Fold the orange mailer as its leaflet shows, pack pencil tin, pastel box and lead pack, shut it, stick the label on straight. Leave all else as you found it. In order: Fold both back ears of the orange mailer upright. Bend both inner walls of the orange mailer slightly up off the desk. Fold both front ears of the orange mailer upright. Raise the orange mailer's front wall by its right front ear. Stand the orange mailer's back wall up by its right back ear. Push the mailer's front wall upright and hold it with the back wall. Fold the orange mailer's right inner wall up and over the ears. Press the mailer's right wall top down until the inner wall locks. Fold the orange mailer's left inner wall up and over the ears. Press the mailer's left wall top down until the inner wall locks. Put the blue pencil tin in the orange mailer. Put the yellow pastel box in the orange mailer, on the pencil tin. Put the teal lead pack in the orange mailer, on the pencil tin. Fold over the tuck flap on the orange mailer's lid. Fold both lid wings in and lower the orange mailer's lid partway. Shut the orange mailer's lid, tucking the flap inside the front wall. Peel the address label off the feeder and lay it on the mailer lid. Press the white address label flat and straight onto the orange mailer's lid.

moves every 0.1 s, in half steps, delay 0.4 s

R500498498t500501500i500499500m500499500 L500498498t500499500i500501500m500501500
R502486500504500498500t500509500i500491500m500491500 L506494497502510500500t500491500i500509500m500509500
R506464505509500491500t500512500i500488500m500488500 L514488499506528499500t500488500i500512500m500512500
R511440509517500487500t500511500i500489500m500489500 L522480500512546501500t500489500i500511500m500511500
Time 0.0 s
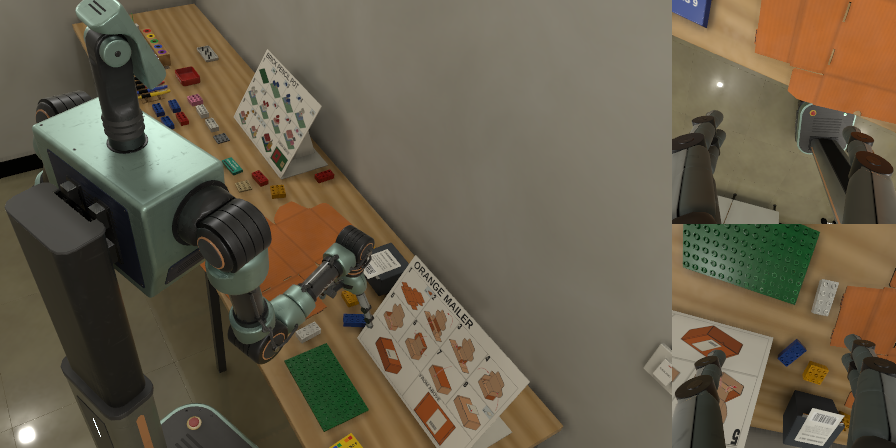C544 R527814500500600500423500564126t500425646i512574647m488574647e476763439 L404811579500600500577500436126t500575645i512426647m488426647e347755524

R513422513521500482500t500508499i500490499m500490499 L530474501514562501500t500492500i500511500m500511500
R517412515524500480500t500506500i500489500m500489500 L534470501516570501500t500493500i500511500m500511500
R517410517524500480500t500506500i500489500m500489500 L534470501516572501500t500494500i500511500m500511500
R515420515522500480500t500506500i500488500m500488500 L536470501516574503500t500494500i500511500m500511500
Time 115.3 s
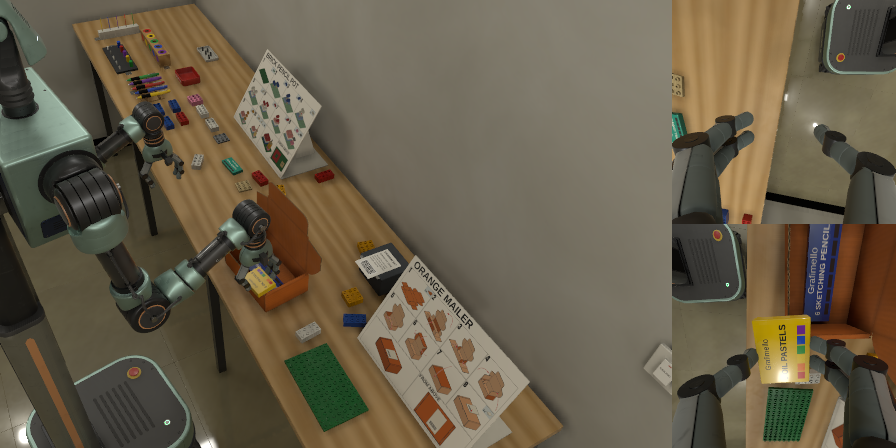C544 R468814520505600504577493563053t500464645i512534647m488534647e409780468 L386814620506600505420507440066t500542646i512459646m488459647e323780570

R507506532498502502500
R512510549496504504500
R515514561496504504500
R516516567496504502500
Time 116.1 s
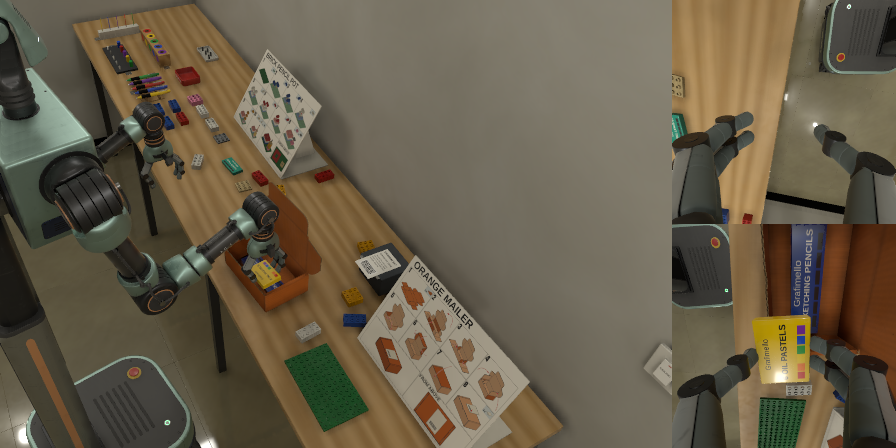C544 R471817532502600502579497562053t500464645i512534647m488534647e410779480 L386814620505600505420507440066t500542646i512459646m488459647e323780570

R500498504500500500500
hold
hold
hold
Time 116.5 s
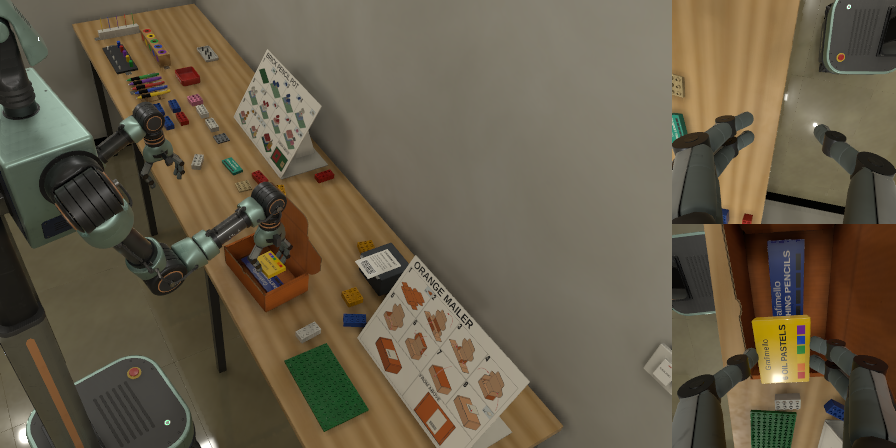C544 R474820543500600500580500560053t500464645i512534647m488534647e413775492 L386814620505600505420507440066t500542646i512459646m488459647e323780570

hold
hold
R500498496
hold
R500498496
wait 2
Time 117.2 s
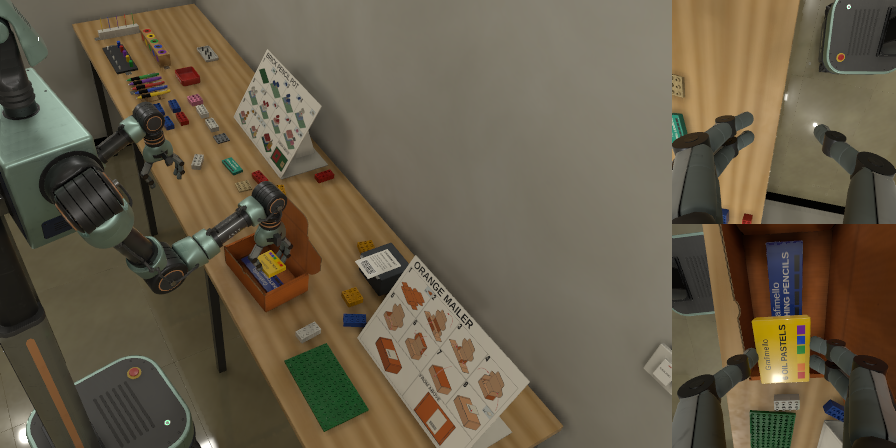C544 R474820543500600500580500560053t500464645i512534647m488534647e414775492 L386814620505600505420507440066t500542646i512459646m488459647e323780570

R506508497
R512520497
R514538499
R512550499
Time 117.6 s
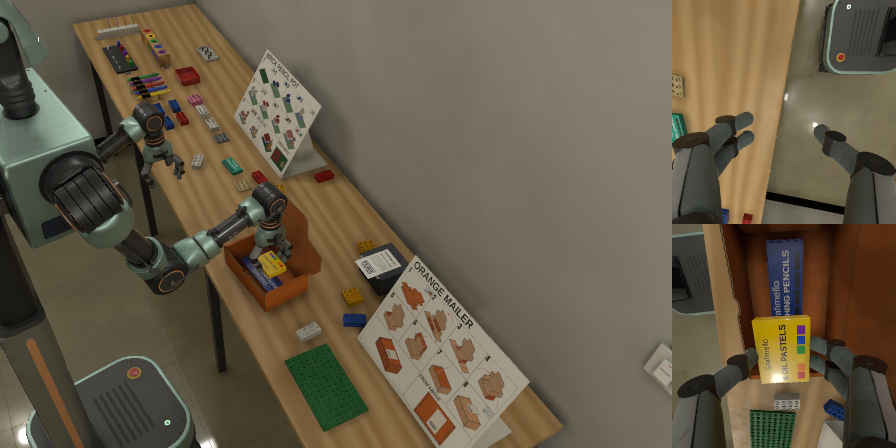C544 R474820543500600500580500560053t500464645i512534647m488534647e414775492 L386814620505600505420507440066t500542646i512459646m488459647e323780570

R506558497
R500556498
R498546498
R498530498
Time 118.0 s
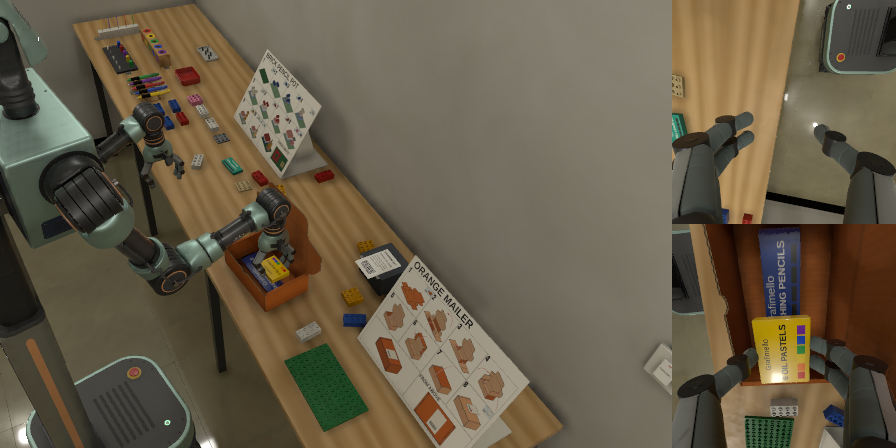C544 R477827543500600499580500560053t500464645i512534647m488534647e416775491 L386814620505600505420507440066t500542646i512459646m488459647e323780570

R498520498
R498514498
hold
hold
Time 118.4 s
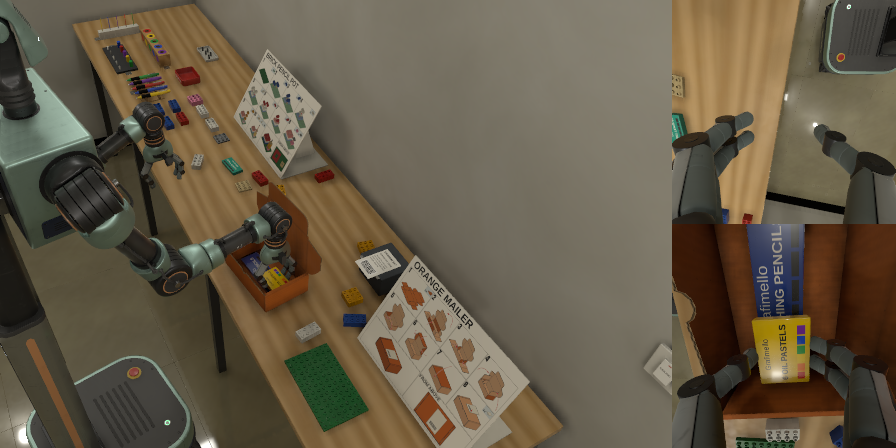C544 R477838542500600499580500560053t500464645i512534647m488534647e417775491 L386814620505600505420507440066t500542646i512459646m488459647e323780570

hold
hold
Rt500506499i500495499m500496499 L485502517500498500500t500504500i500496500m500496500
R500496498t500501500i500499500m500500501 L471504537500494500500
R498478498t500498500i500502500m500502500 L455508558498492500500t500504500
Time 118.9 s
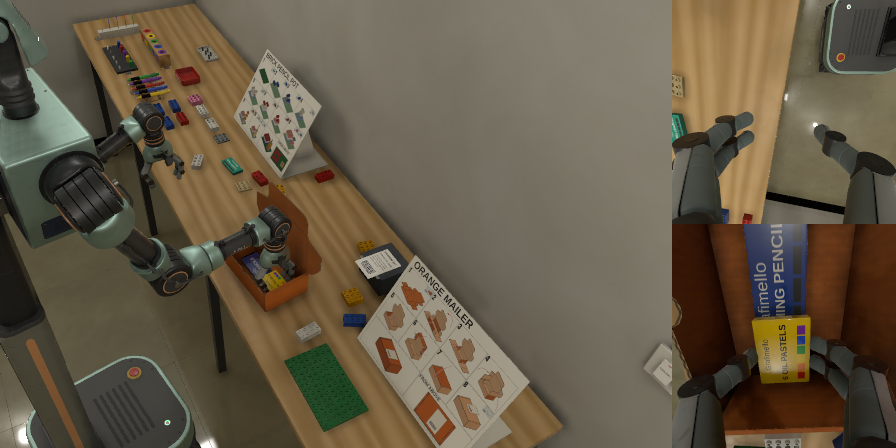C544 R477841542500600500580500560053t500464645i512534647m488534647e417775491 L386814620505600505420507440066t500542646i512459646m488459647e323780570

R496454498t500497500i500503500m500503500 L444512571498490500500
R490430495t500496500i500504500m500504500 L440512577498490502500
R487416487t500494500i500506500m500506500 L442512575498490502500
R483418467502500498500t500496500 L440512577498488500500
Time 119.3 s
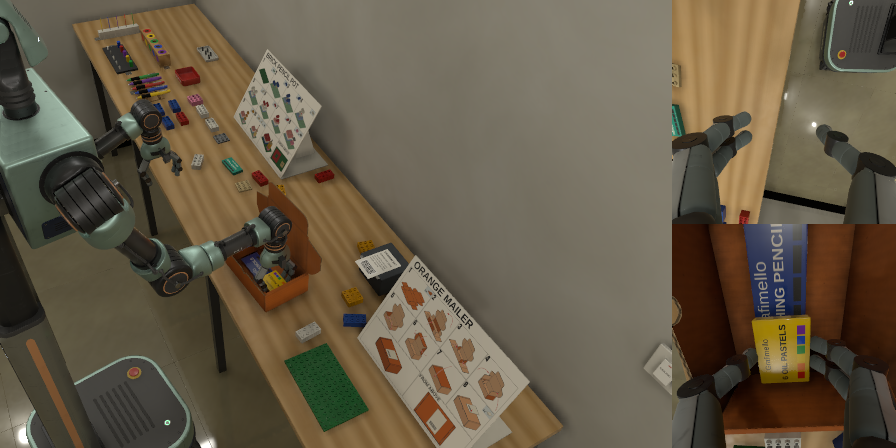C544 R477840542500600500580500560055t500463645i512535647m488536647e417775491 L382815625505600505422507438072t500545646i512456646m488456647e319780575

R477432448502498498500 L442512577498488500500
R472450428504496496500t500499500 L440510577500490502500
R473468418504494496500i500501500 L442510575500490502500
R476480428504494496500 L442512575498490502500
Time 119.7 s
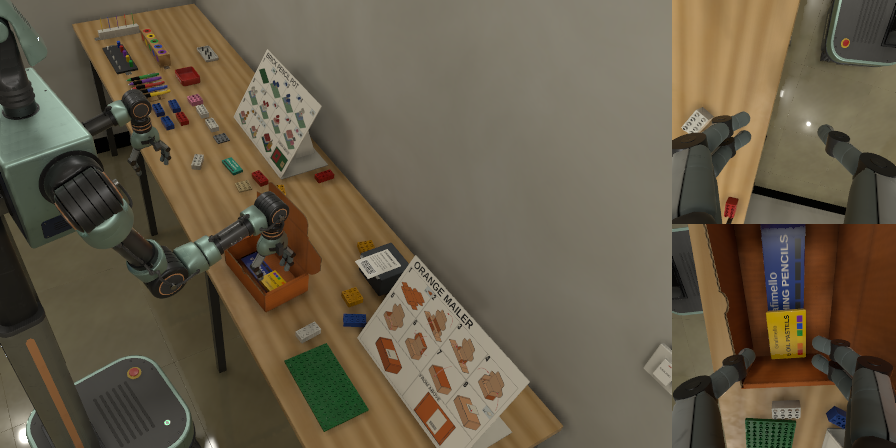C544 R475825541501600500580499560065t500458645i512540647m488540647e415775490 L369818642503600503427505432074t500547646i512455646m488455647e305773592

R483488445 L442510577500490500500
R491494469500498498500 L442512579500490500500
L442512577500490502500
R500500498500500500500 L440512579500488502500
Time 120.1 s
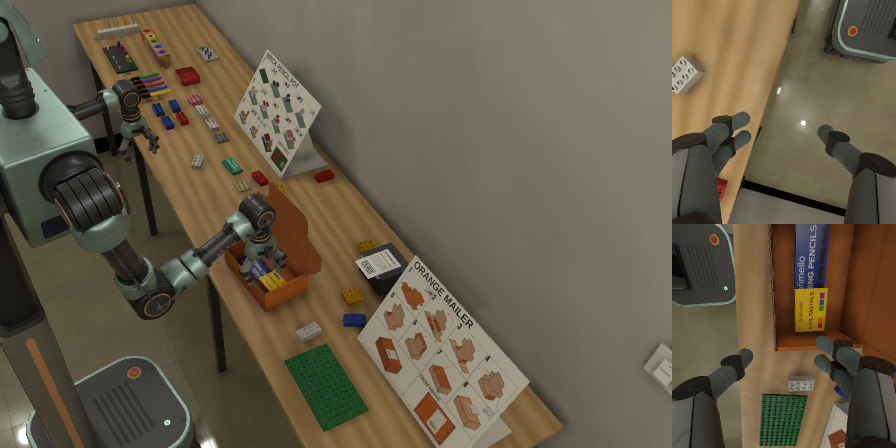C544 R470815526504600503578495563068t500457645i512542647m488542647e409779477 L356821659502600502433503426074t500547646i512455646m488455647e297764603

L444512573498490502500
L455508558500492502500
L466504543500494502500
L480502522
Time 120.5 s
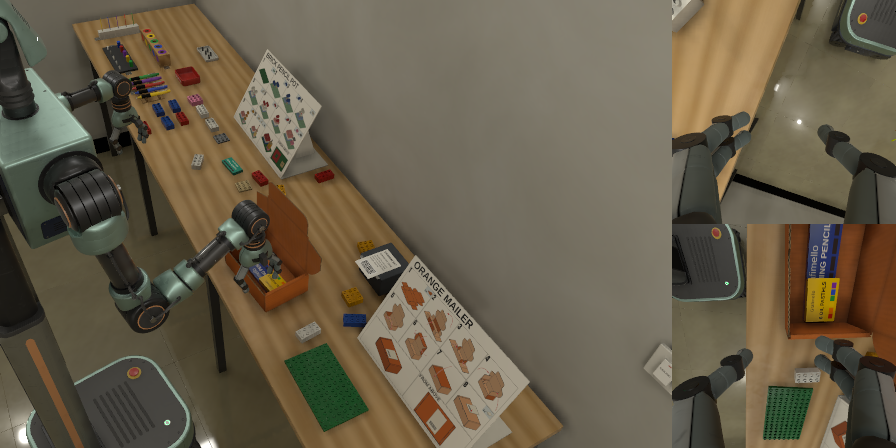C544 R468814520506600504577493564068t500457645i512542647m488542647e408780468 L343824677501600501439501421074t500547646i512455646m488455647e296757611

hold
hold
hold
hold
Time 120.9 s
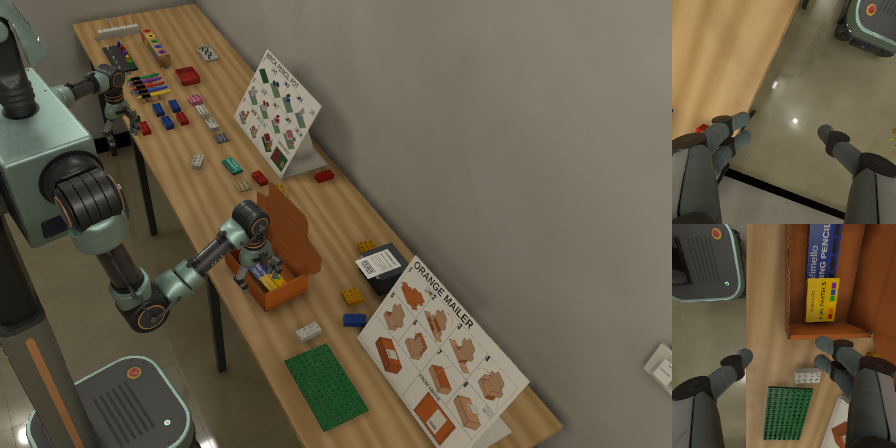C544 R468814520506600504577493563068t500457645i512542647m488542647e408780468 L334827689500600499443500418074t500547646i512455646m488455647e302753617

hold
L502496496
L503494494
hold
hold
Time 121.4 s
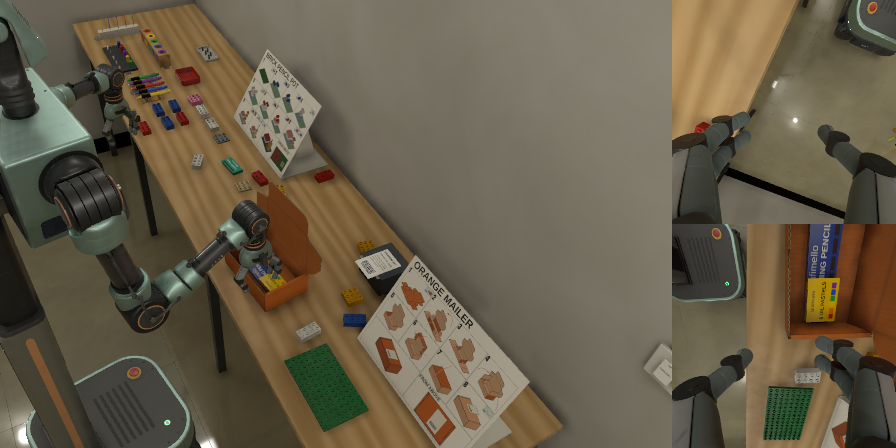C544 R468814520506600504577493563068t500457645i512542647m488542647e408780468 L334827689500600500443500418074t500547646i512455646m488455647e302753618

L500498496
hold
B500499499
B505497491
B512492476
B520487459
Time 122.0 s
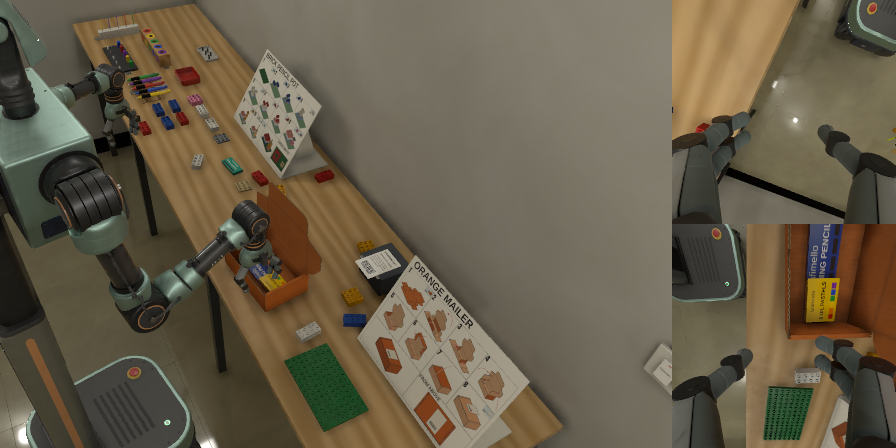C544 R468814520506600504577493563068t500457645i512542647m488542647e408780468 L334826689500600500443500418074t500547646i512455646m488455647e302753617

B527482445
B532479437
B533478434
B530480438
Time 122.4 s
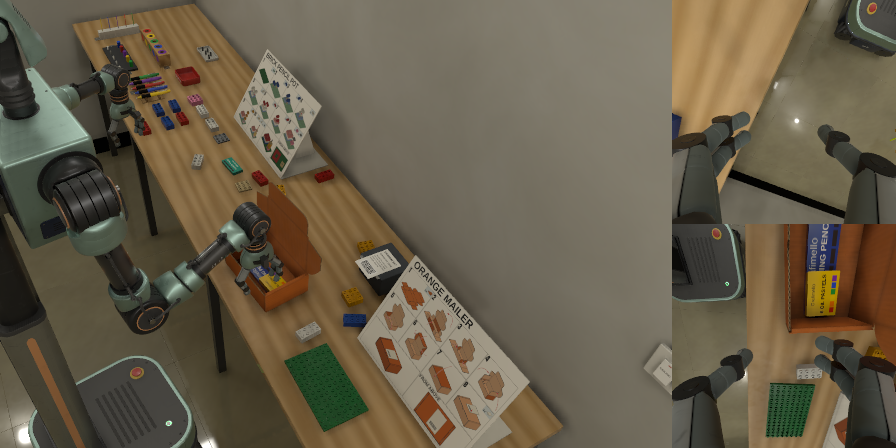C544 R470813517506600504579493561068t500457645i512542647m488542647e409780467 L342827689501600500441500420075t500547646i512455646m488455647e308753619

B526482444
B520486457
B513492473
B505497489
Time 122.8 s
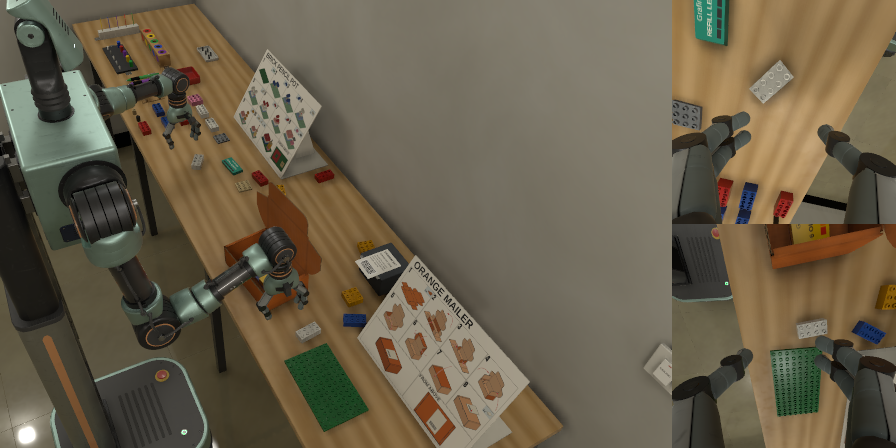C544 R488815495506600502589493546068t500457645i512542647m488542647e418780456 L393827687500600500427499432075t500547646i512455646m488455647e346753624

hold
hold
hold
hold
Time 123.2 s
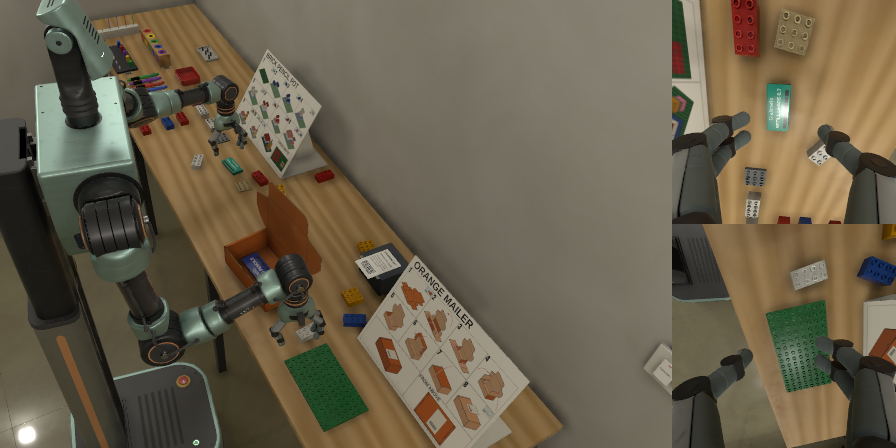C544 R497814476506600502594493533068t500457645i512542647m488542647e421780447 L429826679499600500419500442075t500547646i512455646m488455647e373753624

hold
hold
hold
hold
